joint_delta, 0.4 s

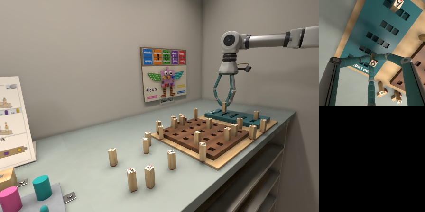R joints 101 59 -91 77 -88 92 103, 617 -371 82, 4 2 -100, -9 100 2, 13, tips 0 -11 198, 13 6 199, -13 6 200. Torso joints 286. Base. Camera 183 303 258, 81 -53 -23, -56 -83 -5

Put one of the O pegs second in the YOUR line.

R480503497504495478501487t500500500i494499498m506499498 B500500500
